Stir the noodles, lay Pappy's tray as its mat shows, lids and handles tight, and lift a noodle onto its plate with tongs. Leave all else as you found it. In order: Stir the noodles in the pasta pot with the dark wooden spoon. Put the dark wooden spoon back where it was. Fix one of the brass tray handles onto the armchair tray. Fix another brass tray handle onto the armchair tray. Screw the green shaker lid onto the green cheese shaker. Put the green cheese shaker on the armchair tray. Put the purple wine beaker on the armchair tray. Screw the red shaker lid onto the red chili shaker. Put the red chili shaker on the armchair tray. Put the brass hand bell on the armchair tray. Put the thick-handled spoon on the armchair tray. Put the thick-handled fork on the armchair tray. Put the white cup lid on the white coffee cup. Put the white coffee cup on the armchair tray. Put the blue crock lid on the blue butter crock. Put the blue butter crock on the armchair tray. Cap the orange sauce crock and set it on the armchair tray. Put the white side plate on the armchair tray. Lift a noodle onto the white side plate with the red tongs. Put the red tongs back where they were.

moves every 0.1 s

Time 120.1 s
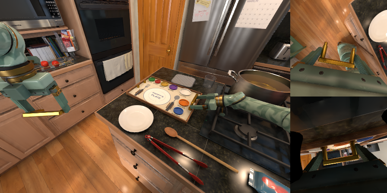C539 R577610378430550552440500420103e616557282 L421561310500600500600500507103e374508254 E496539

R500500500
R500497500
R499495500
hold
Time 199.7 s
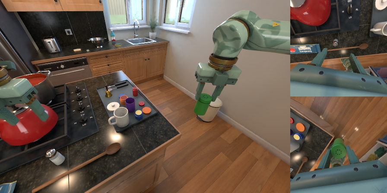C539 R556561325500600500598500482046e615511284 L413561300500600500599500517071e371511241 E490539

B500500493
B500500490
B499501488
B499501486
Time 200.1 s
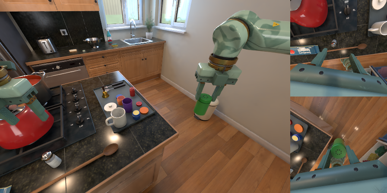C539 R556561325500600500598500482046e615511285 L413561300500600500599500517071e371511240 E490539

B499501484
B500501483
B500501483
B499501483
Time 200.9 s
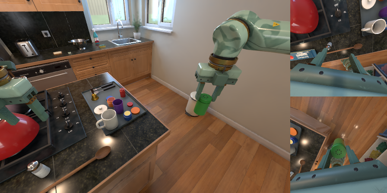C539 R556561325500600500598500482046e615511285 L413561300500600500599500517071e371511240 E490539

B500501489
B499501491
B499501494
B500500497
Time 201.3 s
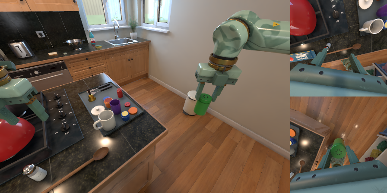C539 R556561325500600500598500482046e615511285 L413561300500600500599500517071e371511241 E490539

B500500498
B500500497
B500500495
B500500493
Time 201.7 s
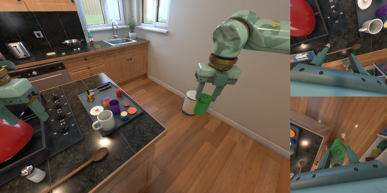C539 R556561325500600500598500482046e615511285 L413561300500600500599500517071e371511241 E490539

B499501490
B499501487
B500501485
B500501484
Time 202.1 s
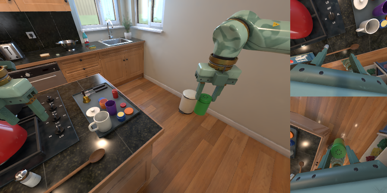C539 R556561325500600500598500482046e615511285 L413561300500600500599500517071e371511240 E490539

B499501483
B499501483
B499501483
B499501484
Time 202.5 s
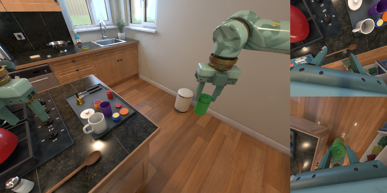C539 R556561325500600500598500482046e615511285 L413561300500600500599500517071e371511240 E490539

B500501484
B500501485
B500501487
B499501489
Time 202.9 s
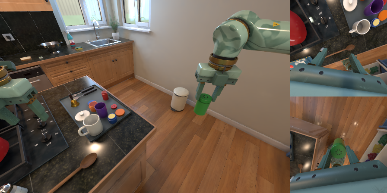C539 R556561325500600500598500482046e615511285 L413561300500600500599500517071e371511240 E490539

B499501492
B500500495
hold
B500500498
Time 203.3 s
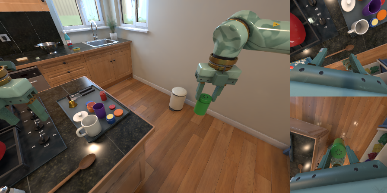C539 R556561325500600500598500482046e615511284 L413561300500600500599500517071e371511240 E490539

B499501497
B500501494
B500500492
B500500489
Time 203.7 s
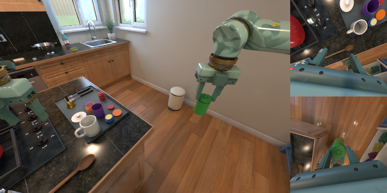C539 R556561325500600500598500482046e615511285 L413561300500600500599500517071e371511240 E490539

B499501487
B499501485
B499501484
B499501483
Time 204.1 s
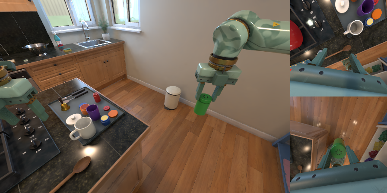C539 R556561325500600500598500482046e615511285 L413561300500600500599500517071e371511240 E490539

B499501482
B500501482
B500501483
B499501485
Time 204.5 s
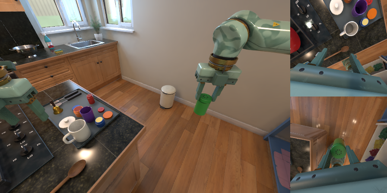C539 R556561325500600500598500482046e615511285 L413561300500600500599500517071e371511240 E490539

B499501486
B500501488
B500501490
B500501493
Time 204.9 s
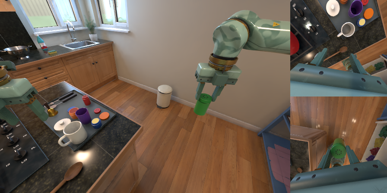C539 R556561325500600500598500482046e615511285 L413561300500600500599500517071e371511240 E490539

B500500495
hold
B499500498
B499501496
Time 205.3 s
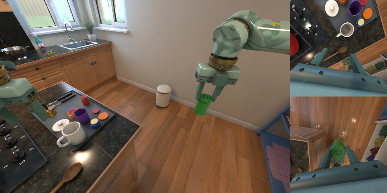C539 R556561325500600500598500482046e615511285 L413561300500600500599500517071e371511240 E490539

B500501494
B500501491
B500500488
B499501486
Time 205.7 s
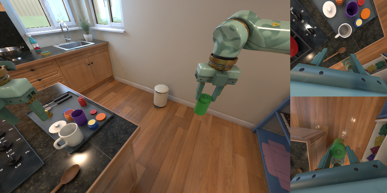C539 R556561325500600500598500482046e616511284 L413561300500600500599500517071e371511240 E490539

B499501485
B499501484
B500501483
B500501483
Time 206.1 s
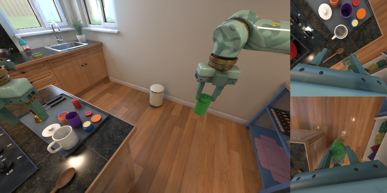C539 R556561325500600500598500482046e615511285 L413561300500600500599500517071e371511240 E490539

B499501483
B499501484
B499501485
B500501487
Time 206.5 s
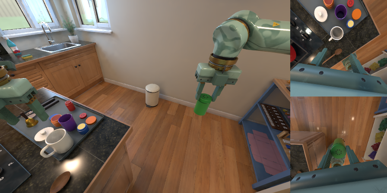C539 R556561325500600500598500482046e615511285 L413561300500600500599500517071e371511240 E490539

B500501489
B500501491
B499500493
hold
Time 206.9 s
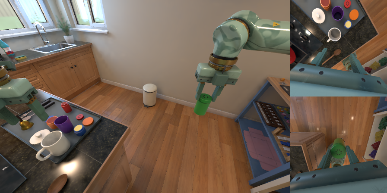C539 R556561325500600500598500482046e615511285 L413561300500600500599500517071e371511240 E490539

hold
hold
hold
L496507506500499500506
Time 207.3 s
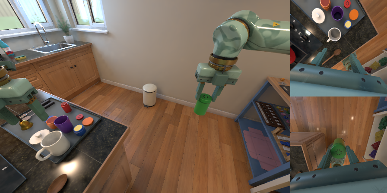C539 R556561325500600500598500482046e615511284 L413562301500600500599500517073e371511240 E490539

L492515514500497500500
L486524523500496500500
L482530529500495500500
L481533531500495500500
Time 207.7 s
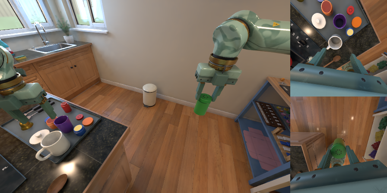C539 R556561325500600500598500482046e615511284 L407572311500600499597500523077e372515246 E490539

L481533531501495501500
L481533531501494501500
L481532531501494500500
L482530529501495500500
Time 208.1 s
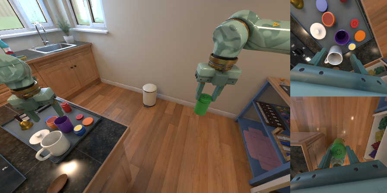C539 R556561325500600500598500482046e615511284 L399586324501600499595500531077e374521255 E490539

L484527526501496501500
L488520520501497501500
L492513513501497500500
L496506506
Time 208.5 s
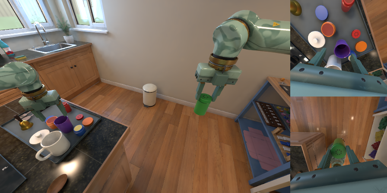C539 R556561325500600500598500482046e615511284 L395594331500600499594500535077e378526261 E490539

hold
hold
L500499500
hold
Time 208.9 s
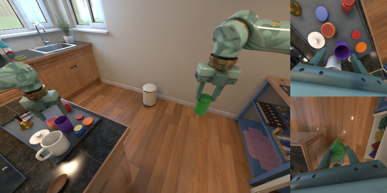C539 R556561325500600500598500482046e615511285 L395594332500600500594500535077e378527262 E490539

hold
hold
hold
L505509500
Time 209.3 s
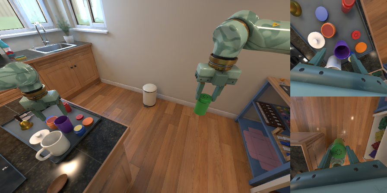C539 R556561325500600500598500482046e615511285 L395594332500600500594500535077e378527262 E490539

L510518501
L509522502
L505520501
L502518500
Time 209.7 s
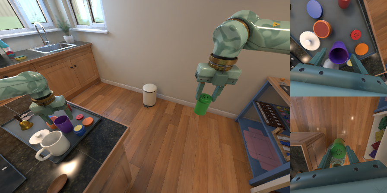C539 R556561325500600500598500482046e615511284 L398603333500600500594500535077e379530264 E490539

L500515499
L500508499
hold
hold
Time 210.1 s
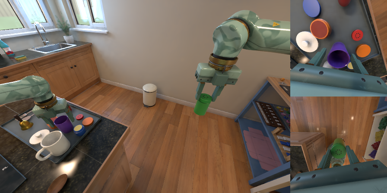C539 R556561325500600500598500482046e615511284 L398607333500600500594500535077e379532264 E490539

L500499500500500500495
hold
L500500500500500500495
L500500499
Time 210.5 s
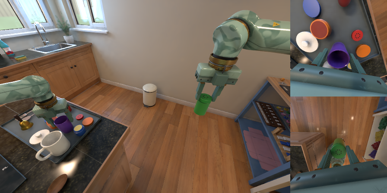C539 R556561325500600500598500482046e615511284 L398607333500600500594500535067e379532265 E490539

L500500499500500500495
L500499499
L500499500500500500495
hold
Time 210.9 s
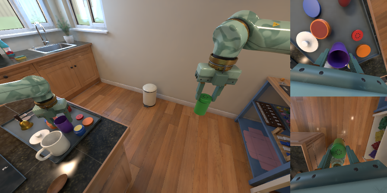C539 R556561325500600500598500482046e615511284 L398607333500600500594500535059e379532265 E490539

L500500499500500500495
hold
L500499499
hold
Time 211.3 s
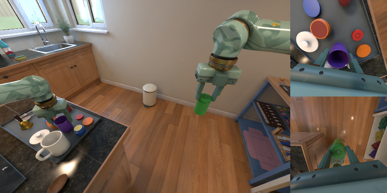C539 R556561325500600500598500482046e615511284 L398607333500600500594500535059e379533265 E490539

hold
hold
L500489500
L500477500
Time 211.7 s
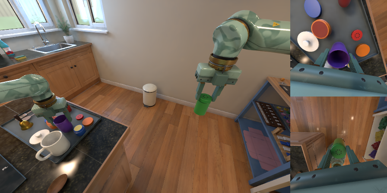C539 R556561325500600500598500482046e615511284 L398604333500600500594500535059e379532264 E490539

L501463500e500478496
L501454498e500474495
L504449493500501500500
L507450485500503500500
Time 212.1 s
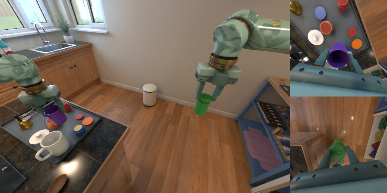C539 R556561325500600500598500482046e615511284 L399585331500600500594500534059e379522262 E490539

L511456474500505500500
L515462465499506500500
L519469460499506500500
L520473457499507499500
